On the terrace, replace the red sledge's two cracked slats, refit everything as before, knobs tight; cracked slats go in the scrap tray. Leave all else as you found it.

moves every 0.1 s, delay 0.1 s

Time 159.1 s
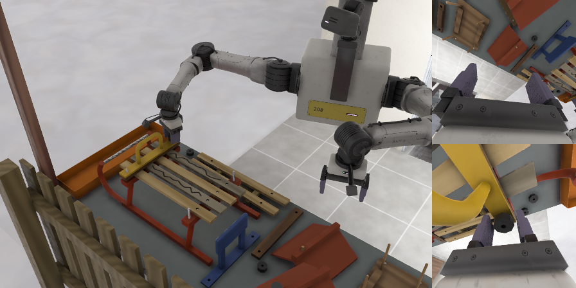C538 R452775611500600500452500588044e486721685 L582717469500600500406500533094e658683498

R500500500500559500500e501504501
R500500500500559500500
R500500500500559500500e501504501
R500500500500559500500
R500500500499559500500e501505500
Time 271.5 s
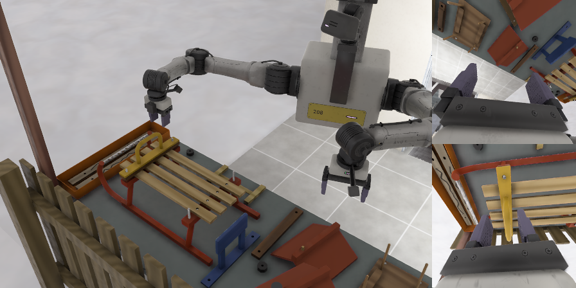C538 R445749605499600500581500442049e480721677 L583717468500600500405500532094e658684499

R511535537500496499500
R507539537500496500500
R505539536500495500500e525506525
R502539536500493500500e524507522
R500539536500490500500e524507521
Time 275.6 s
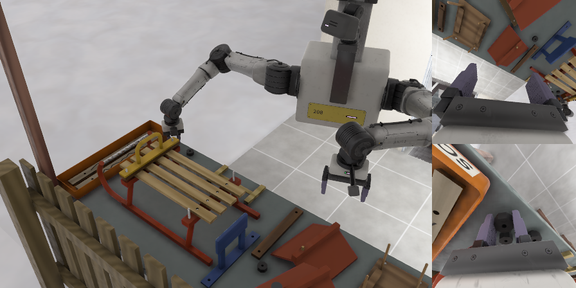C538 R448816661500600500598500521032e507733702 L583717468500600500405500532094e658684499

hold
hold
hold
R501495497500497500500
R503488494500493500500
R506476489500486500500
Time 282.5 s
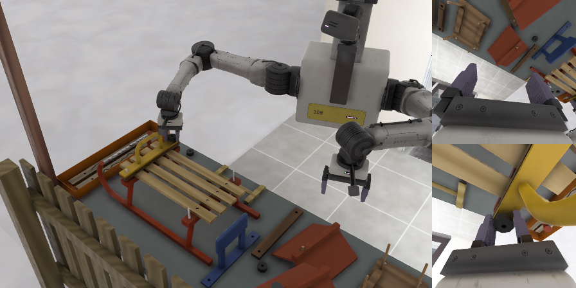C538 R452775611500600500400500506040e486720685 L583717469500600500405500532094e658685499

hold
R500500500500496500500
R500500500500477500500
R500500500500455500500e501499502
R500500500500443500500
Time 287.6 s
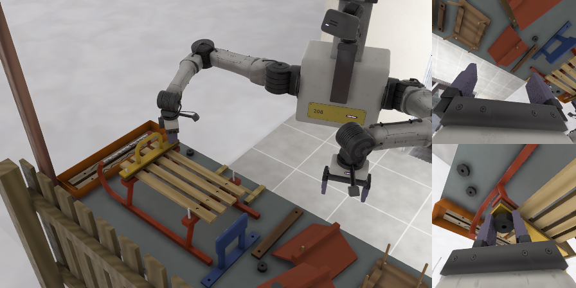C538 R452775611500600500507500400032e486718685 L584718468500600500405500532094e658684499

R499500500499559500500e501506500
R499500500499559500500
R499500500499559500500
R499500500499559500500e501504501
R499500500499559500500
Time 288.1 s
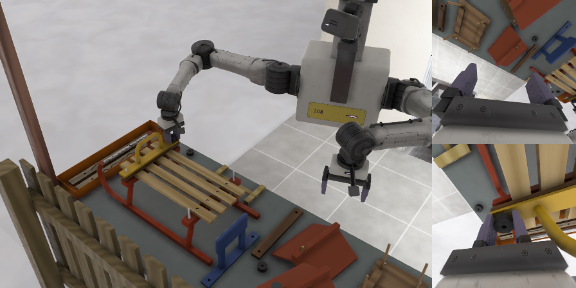C538 R452775611500600500416500446032e486719685 L584717468500600500405500532094e658684499

R499500500499555500512
R499500500499535500500e501502501
R500500500499514500500
hold
hold
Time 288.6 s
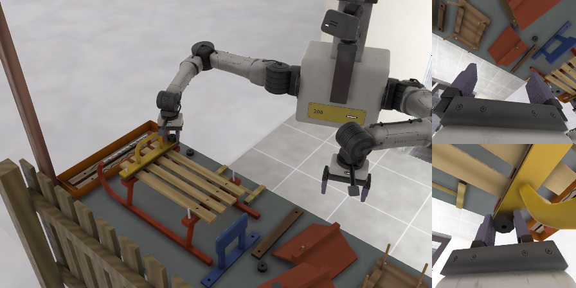C538 R452775611500600500400500507041e486720685 L583717468500600500405500532094e658684499

hold
R500500500500496500500
R500500500500476500500
R500500500500455501500e500498500
R500500500500444501500
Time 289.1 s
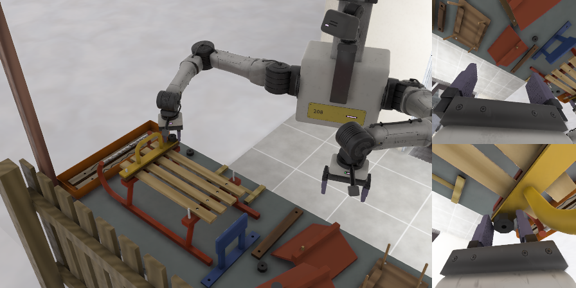C538 R452775611500600500401500484044e486720685 L583717468500600500405500532094e658684499

R500500500500441500500e500500500
R500500500500441500500
R500500500500441500500e500500500
R500500500500441501500
R500500500500441501500e500498500
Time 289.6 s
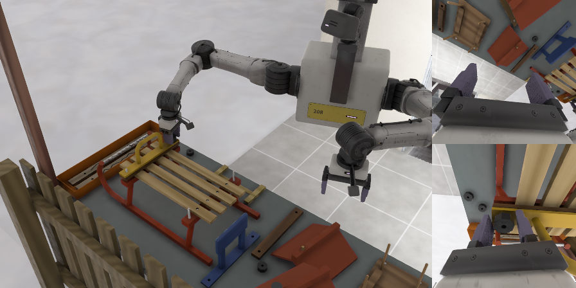C538 R452775611500600500466500406044e486719685 L583717468500600500405500532094e658684499

R500500500500440500500
R500500500500441500500e500498500
R500500500500441500500
R500500500500441500500e500500500
R500500500500441500500
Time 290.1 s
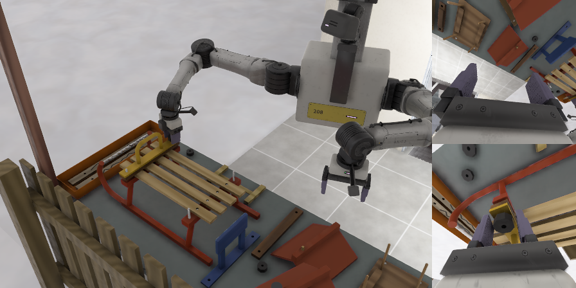C538 R452775611500600500567500426044e486717685 L583717469500600500405500532094e658684499

R500500500500441501500e500501499
R500500500500441501500
R500500500500441500500e500499500
R500500500500441500500
R500500500500441500500e500499500
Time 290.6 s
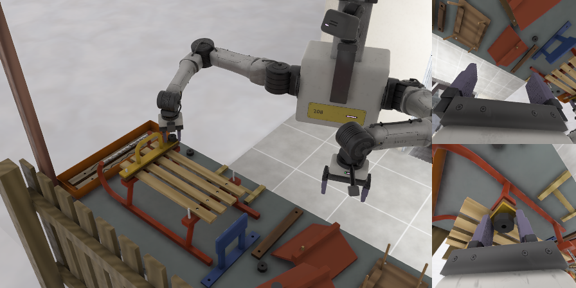C538 R452775611500600500597500522044e486717685 L583717468500600500405500532094e658684499

R500500500500441500500
R500500500500441500500e500500499
R500500500500441500500
R500500500500445500500e500501499
R500500500500465500500
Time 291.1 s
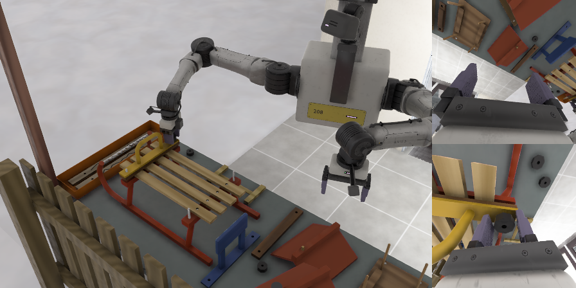C538 R452775611500600500527500596044e486716685 L583717468500600500405500532094e658684499

R500500500500486500500
hold
hold
R500500500500501500479
hold
hold
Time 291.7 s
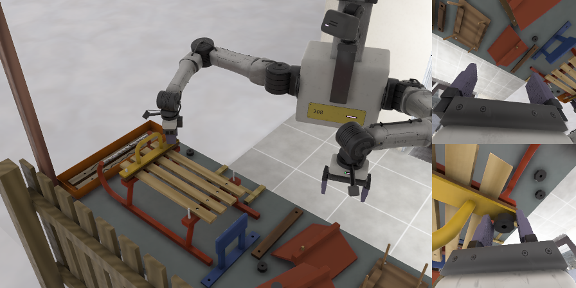C538 R452775611500600500506500600044e486716685 L583717468500600500405500532094e658684499

hold
hold
hold
hold
hold
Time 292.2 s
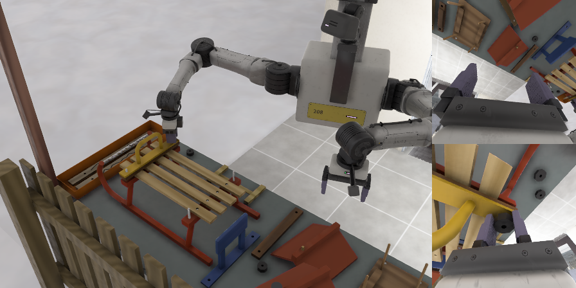C538 R452775611500600500507500600032e486716685 L583717469500600500405500532094e658684499

R500500500500504500500
R500500500500523500500
R500500500500545500500e500501499
R500500500500557500500
R500500500500559500500e500502499
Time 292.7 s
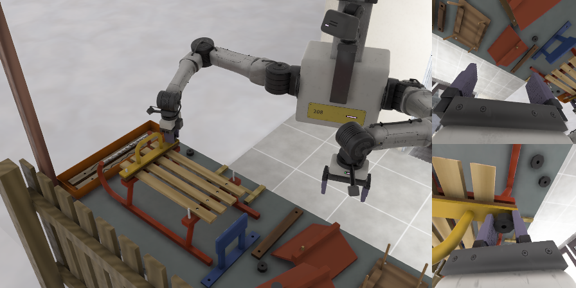C538 R452775611500600500548500588032e486716685 L583717469500600500405500532094e658684499

R500500500500559500500
R500500500500559500500e500503499
R500500500500559500500
R500500500500559500500e500502500
R500500500500559499500
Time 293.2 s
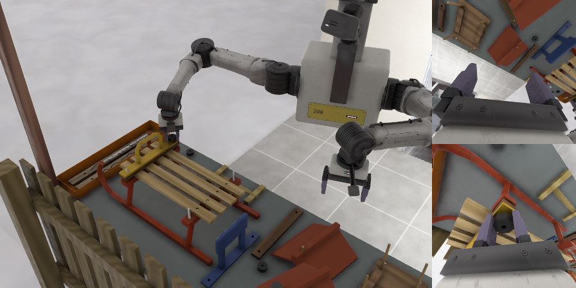C538 R452775611500600500600500500032e486717685 L583717468500600500405500532094e658684499

R500500500500559499500e501504501
R500500500499559500500
R500500500499559500500e500502499
R500500500499559499500e500504499
R500500500499559500500
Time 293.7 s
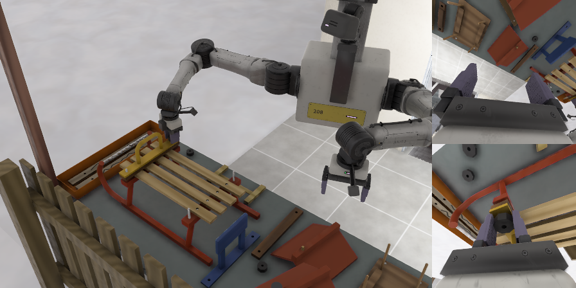C538 R452775611500600500548500412032e486717685 L583717468500600500405500532094e658684499

R500500500499559500500e501502501
R500500500499559500500
R500500500499559500500e501503501
R500500500499559500500
R500500500499559500500e501506500
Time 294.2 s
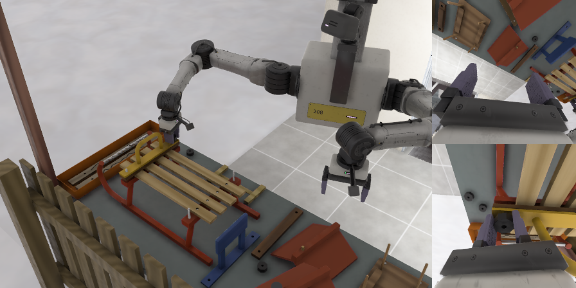C538 R452775611500600500446500416032e486718685 L583717468500600500405500532094e658684499

R500500500499559500500
R500500500499559500500e501502501
R500500500499555500512
R500500500499535500500e501502501
R500500500499514500500
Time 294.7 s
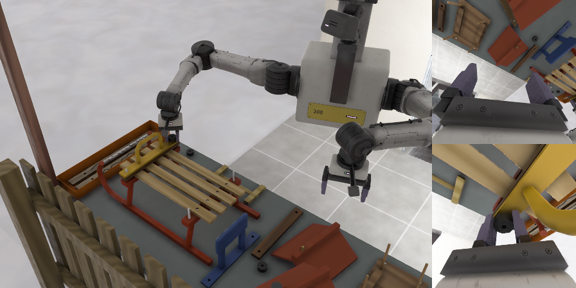C538 R452776611500600500400500502032e486719685 L583717468500600500405500532094e658684499

hold
hold
hold
R500500500500496500500
R500500500500476501500e500502499
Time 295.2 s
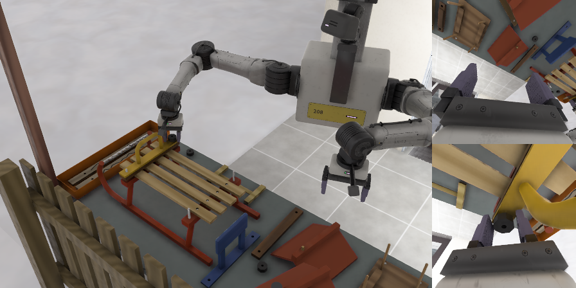C538 R452776611500600499400500506044e486720685 L583717469500600500405500532094e658684499

R499500500500454501500
R500500500500443500500e500497501
R500500500500441500500
R500499500500441500500e500500500
R500500500500441500500
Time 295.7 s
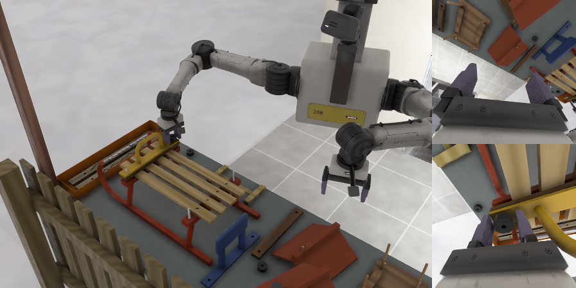C538 R452775611500600499430500428044e486719685 L583717468500600500405500532094e658685499

R500501500500441500500e500499500
R500500500500441501500
R500500500500441501500e500499500
R500500500500441500500
R500500500500441500500e500499500
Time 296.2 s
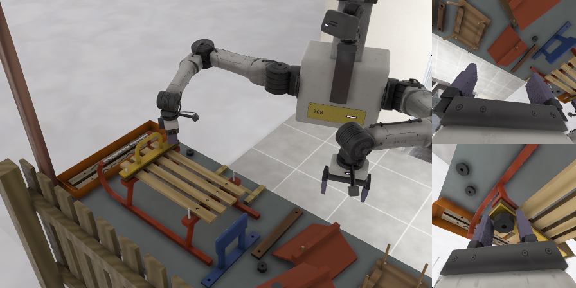C538 R452776611500600500530500405044e486718685 L583717468500600500405500532094e658684499

R500499500500442500500
R500500500500441500500e500499500
R500500500500441500500
R500500500500441501500e500501499
R500500500500441501500
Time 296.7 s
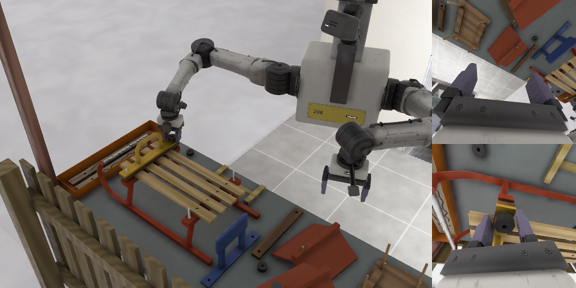C538 R452775611500600500598500480044e486717685 L583717468500600500405500532094e658684499

R500500500500441500500e500499500
R500500500500441500500
R500500500500441500500e500500499
R500500500500441500500
R500500500500441500500e500500499
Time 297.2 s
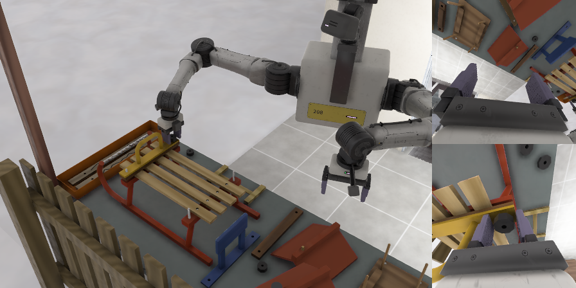C538 R452775611500600500564500576044e486716685 L583717468500600500405500532094e658684499

R500500500500445500500
R500500500500465500500
R500500500500487500500
hold
R500500500500500500500
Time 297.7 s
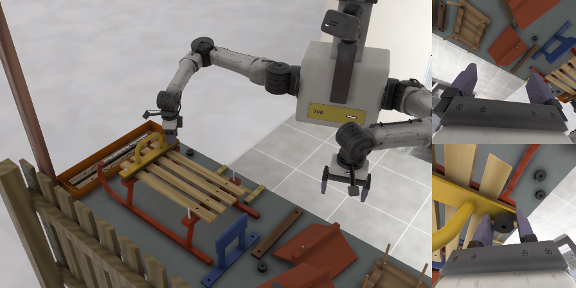C538 R452775611500600499506501600044e486715685 L583717468500600500405500532094e658684499

hold
R500500500500500500479
hold
hold
hold
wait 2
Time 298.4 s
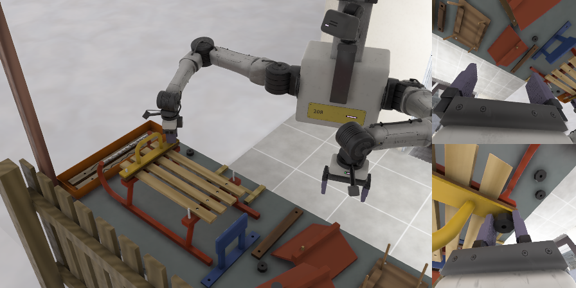C538 R452775611500600499506501600032e486715685 L583717468500600500405500532094e658684499

R500500500500504500500
R500500500500524500500e501503500
R500500500500545500500
R500500500500556500500e500503499
R500500500500558500500
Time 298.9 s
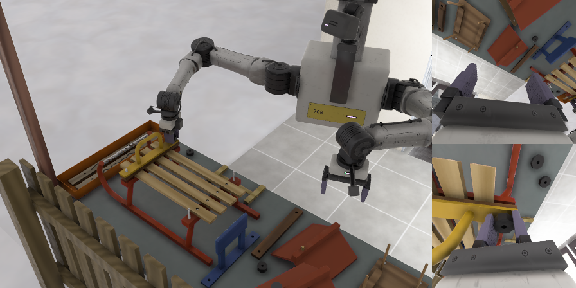C538 R452776611500600500548501588032e486716685 L583717468500600500405500532094e658684499

R500500500500559499500e500504499
R500500500500559499500
R500500500500559499500
R500500499500559499500e500502500
R500500499499559499500
